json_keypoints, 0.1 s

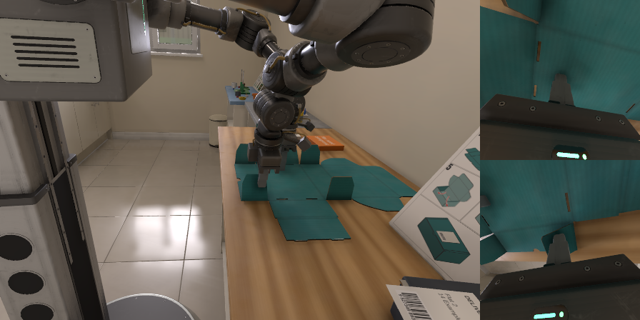R 403 17 46, 3 24 -97, -10 -97 -24, 0. L 516 173 15, 0 0 -100, -10 -99 0, 0. Base. Camera 211 -578 366, 20 90 -39, 98 -19 5
{"right": {"points": [399.8, -11.7, 162.5, 403.9, 26.5, 48.4, 401.9, 7.2, 43.6]}, "left": {"points": [515.4, 172.6, 134.9, 514.8, 163.0, 14.8, 516.8, 182.9, 14.9]}, "base": [0.0, 0.0, 0.000]}

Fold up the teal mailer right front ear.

{"right": {"points": [401.8, -1.8, 139.8, 406.2, 38.2, 26.3, 404.3, 19.0, 21.2]}, "left": {"points": [516.2, 172.4, 126.7, 515.5, 162.1, 6.7, 517.6, 182.4, 6.7]}}
